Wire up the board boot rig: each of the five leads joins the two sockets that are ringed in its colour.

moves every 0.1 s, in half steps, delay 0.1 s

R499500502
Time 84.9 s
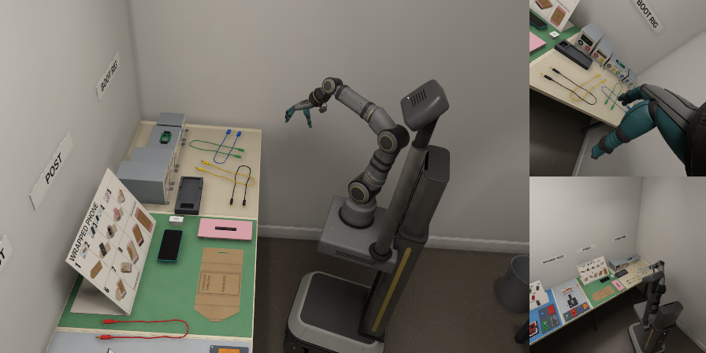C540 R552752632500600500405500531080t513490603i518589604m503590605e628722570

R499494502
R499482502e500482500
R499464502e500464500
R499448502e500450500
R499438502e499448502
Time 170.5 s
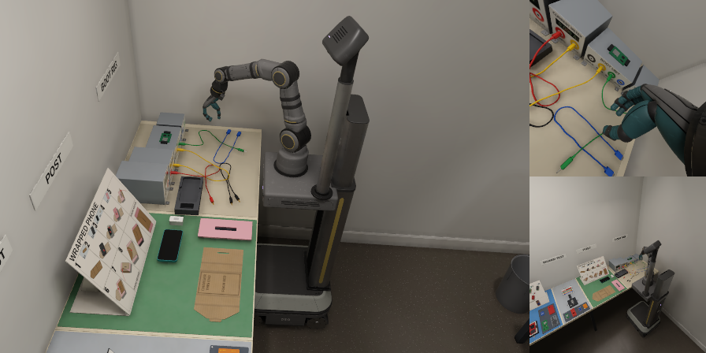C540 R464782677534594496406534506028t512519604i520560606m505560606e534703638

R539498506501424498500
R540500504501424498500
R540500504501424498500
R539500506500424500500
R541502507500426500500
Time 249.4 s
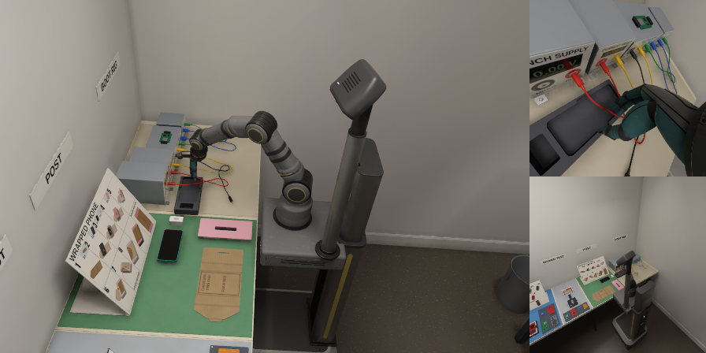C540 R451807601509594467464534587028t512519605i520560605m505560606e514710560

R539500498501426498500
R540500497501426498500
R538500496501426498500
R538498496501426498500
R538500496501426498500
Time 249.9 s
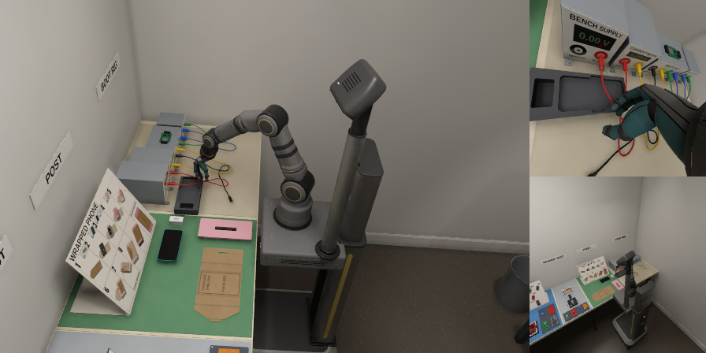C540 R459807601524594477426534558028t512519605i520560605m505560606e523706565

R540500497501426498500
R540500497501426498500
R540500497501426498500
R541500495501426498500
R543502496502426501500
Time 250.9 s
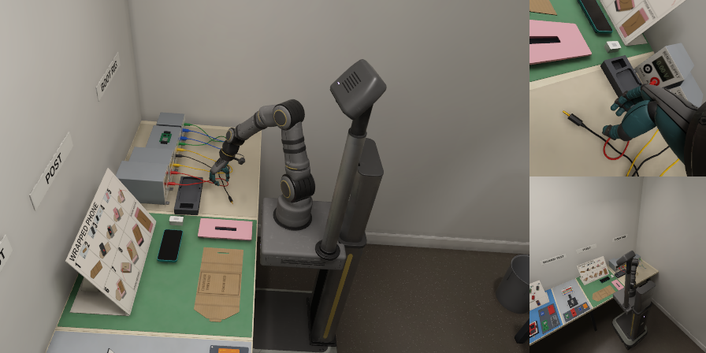C540 R480812600514599505408515464028t512519605i520560605m505560606e536705573

R526528504490490531500
R513516501494494517500
hold
R500502500
hold
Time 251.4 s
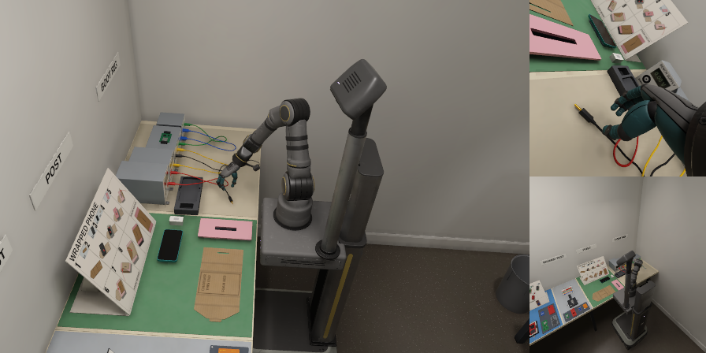C540 R483816600500600500409500460028t512519605i520560605m505560606e539707579

hold
R505518492500502500500
R511534483500504500500
R513546480500506500500
R512546481500506500500
R507540485
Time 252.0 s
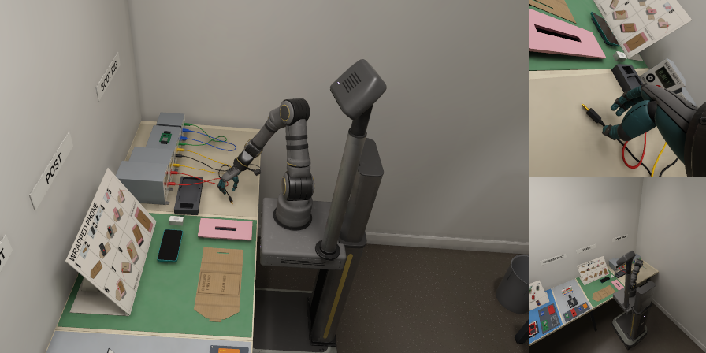C540 R485822597500600500408500462028t512519605i520560605m505560606e540709584

R503532492
R501520498500502500500
hold
hold
hold
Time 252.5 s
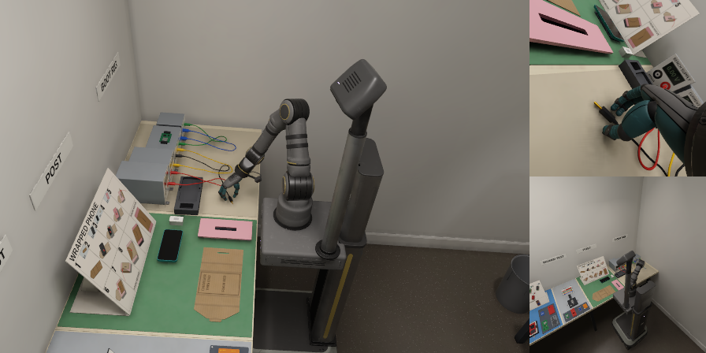C540 R486827596500600500407500464028t512519605i520560605m505560606e540711587

Rt500504500i500497500m500496500
Rt500506500i500495500m500494500
Ri500495500
Rt500507500i500495500m500494500
Rt500508499i500495500m500494500
Rt500508499i500495500m500494500
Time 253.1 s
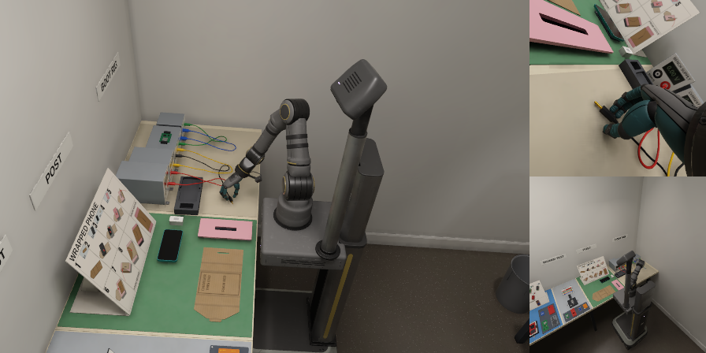C540 R486827596500600500407500464018t512522605i520553605m505553606e540711587

Rt500509499i500494500m500494500
Ri500494500m500494500
Rt501507500i500494500m500494500
Rt501505499i499498499m500498499
Rt501510496i498497498m500497497
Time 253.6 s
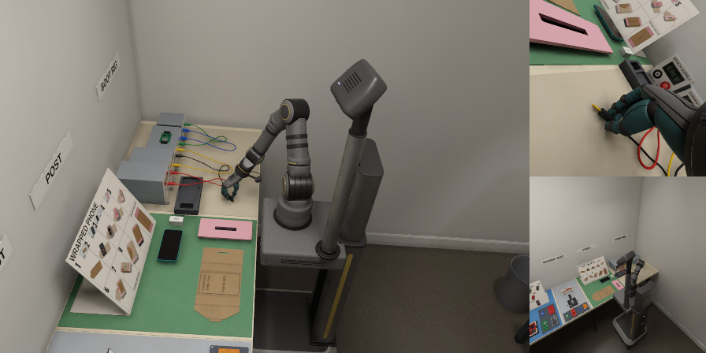C540 R486826596500600500407500464007t512527606i521547606m506545606e540711587

Rt502515494i498495497m499495496
hold
Ri499493498
hold
hold
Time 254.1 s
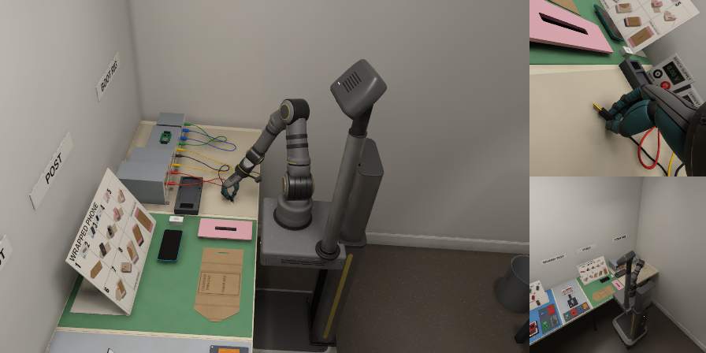C540 R486827596500600500407500464006t512528604i520547605m505546605e540711587

R494480498500504496500
R489452498502508489500
R483416497505514482500
R480388494506520475500
R475364494506526471500
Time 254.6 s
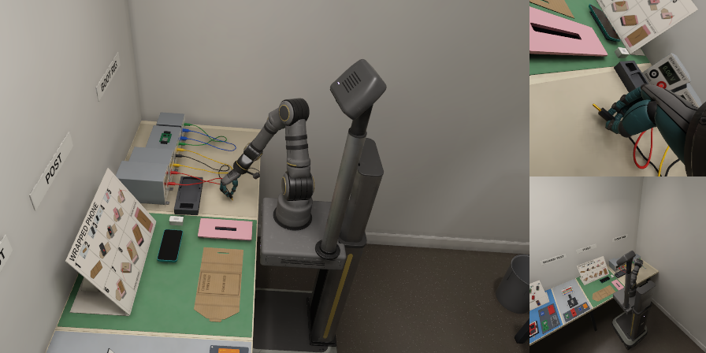C540 R484817596507600501405507469006t512528604i520547606m505546605e538704572

R473352495506530468500
R469352497502538466500
R463364498501548468500
R456404498498562477500
R450448497496570488500
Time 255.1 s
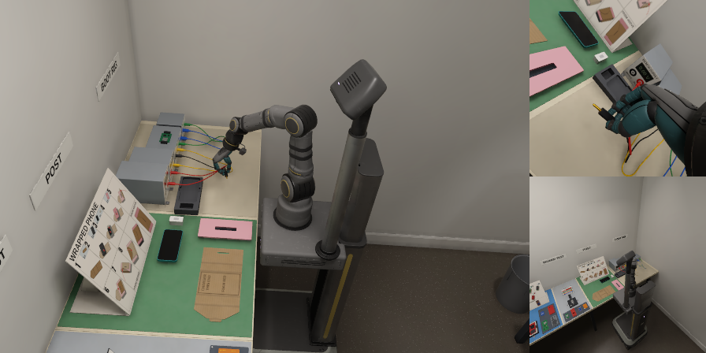C540 R477784594532595498405532501006t512528604i520547606m505546605e542700553

R447482495495576497500
R447496495496576500500
R448500493494578501500
R448500493496576502500
R448500493495576504500
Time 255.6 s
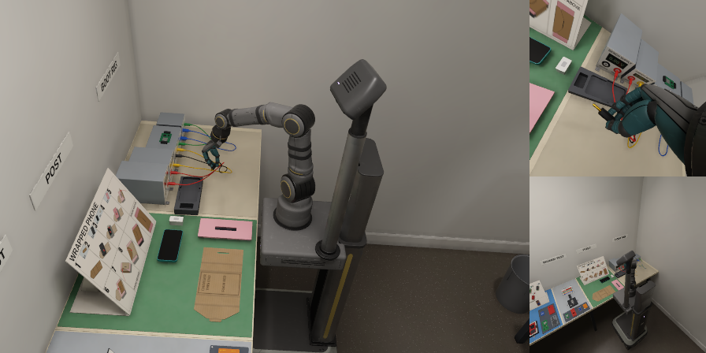C540 R466782592526594477421535551006t512528604i520547606m505546605e539700556

R448500493497576505500
R449500491497578505500
R450504492500578504500
R449514491501576506500
R449534491503574507500e457516530
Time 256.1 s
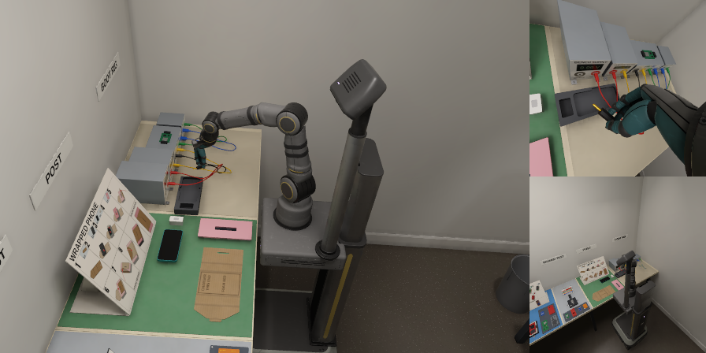C540 R455782590508594466457534583006t512528604i520547606m505546605e533702560

R454576490510564506500
R459616491516552508500
R466632490520538506500
R473626490518528505500
R481600493517520503500
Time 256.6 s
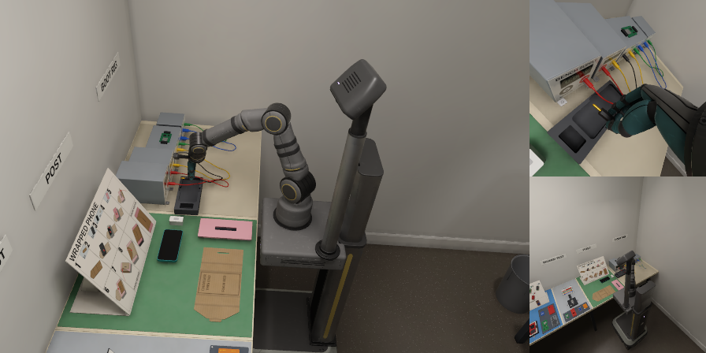C540 R445802589491596475493524597006t512528604i520547606m505546605e517709566

R488574497512514503500
R494542498
hold
R499504502502502501500
hold
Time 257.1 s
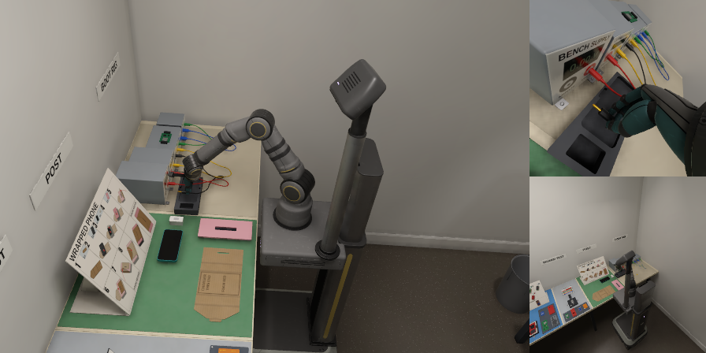C540 R443815588488598483501518598006t512528604i520547606m505546605e510714566

R500500500
hold
R497500501
R485500502500504493500
R467502503500506486500
R456504503499510478500
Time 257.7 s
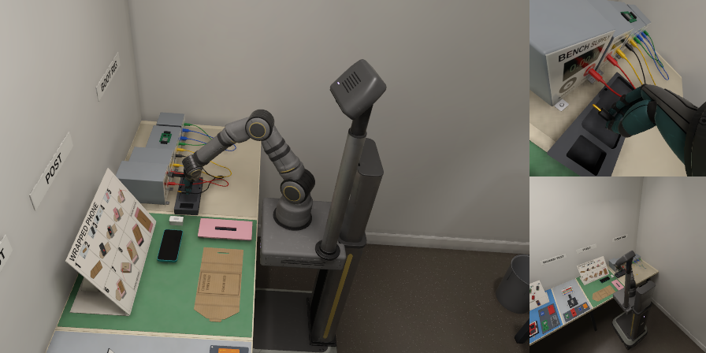C540 R442815588489598483503517598006t512528604i520547606m505546605e508716567

R451506502498510477500e449556517
R458504502499508483500
R466502502497504489500
R476500501499502494500
R478500501
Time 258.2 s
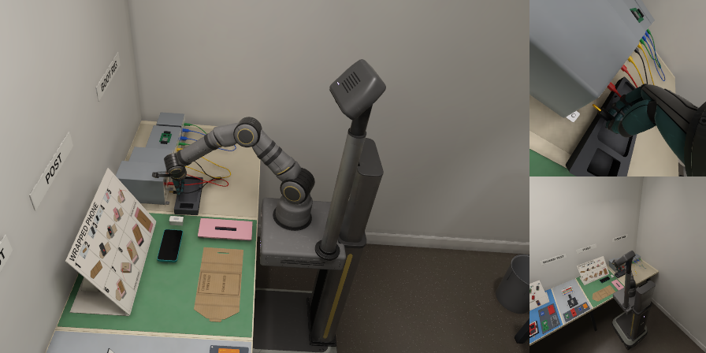C540 R433816589502598482511517598006t512528604i520547606m505546605e499726569

R481500500
R483500501
R489500503
hold
hold
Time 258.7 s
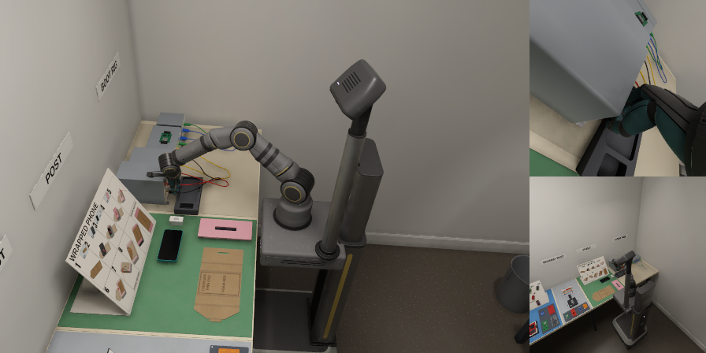C540 R429816589502598482511517598006t512528604i520547606m505546605e497728569

hold
R496500500t503517495i498492497m500492497
R491500499t503517494m500492496
R487500499t503517494
R484498499t503518494m499491496
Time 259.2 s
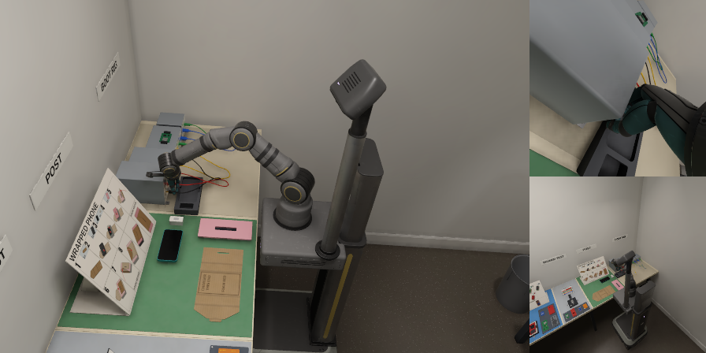C540 R429816589502598482511517598005t511529604i520547606m506546606e497729569

R484500499
R484500499
R482500498
R479498496
R477500495
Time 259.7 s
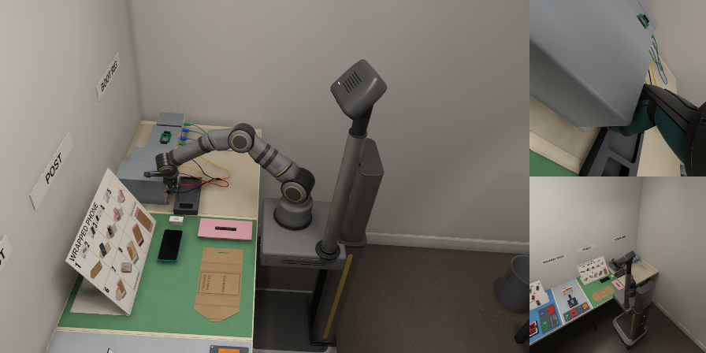C540 R427816589503598482511517598005t510529604i520548606m505547606e495731568

R480500494
R482500495
R483500497
R492500497
R498500499
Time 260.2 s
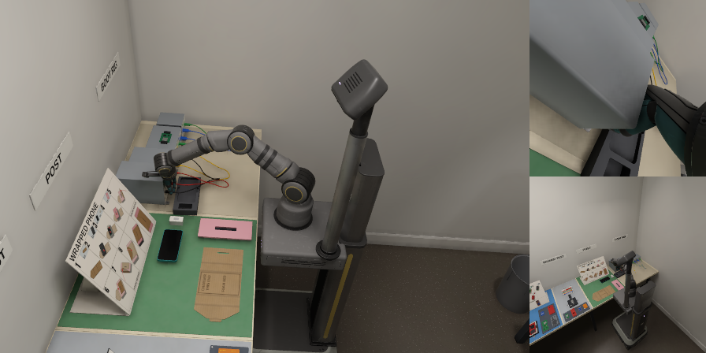C540 R426816588503598483511517598005t509530604i520548606m505547606e494732568

R504500500
R506500502
hold
Rt503515495m499492496
hold
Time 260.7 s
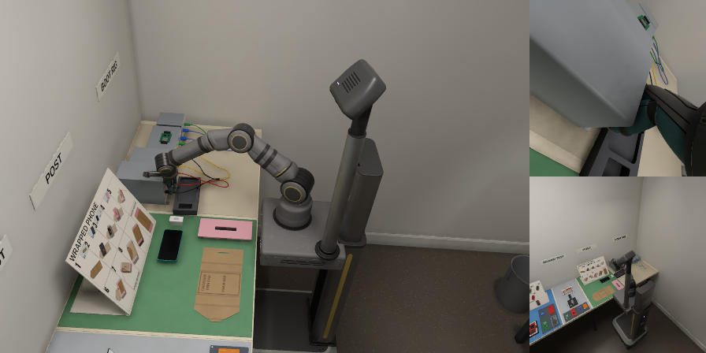C540 R426816588502598482511517598005t511529605i520548606m504546606e495730568

Rt503517494i498490496m499490495
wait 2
Rt503511496i499496498m500496497
Rt502499499i500505499m501506499
Rt502491500i500511500m501513500
Rt501490500i501511500m501513500
Rt500491500i500508500m501508500
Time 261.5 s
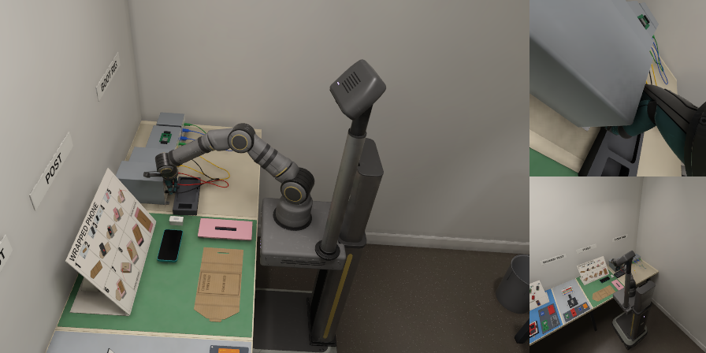C540 R427816588502598482511517598022t513522604i520557605m505557605e496730568

Rt500496500i500503500
Rt500499500
R502496501
R507484500
R514468500501500503500
